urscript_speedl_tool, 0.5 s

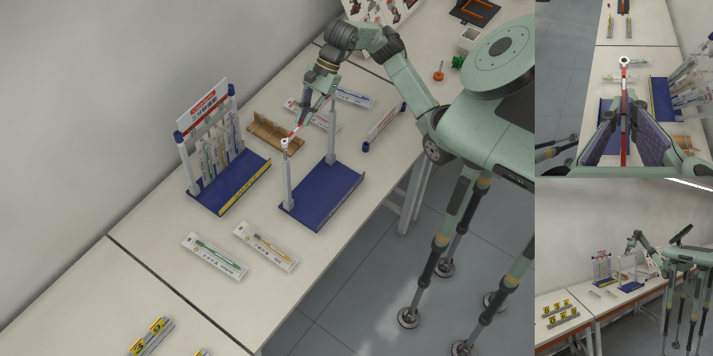R 24 1246 1035, -41 77 -50, -77 0 64, 5. Base. Camera 1611, -5 83 56, 100 6 0

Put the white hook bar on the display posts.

speedl(in_tool([-0.015, -0.001, 0.022, 0.00, -0.02, 0.00]), a=5)
rq_move(254)
set_base([0.000, 0.000, 0.000])
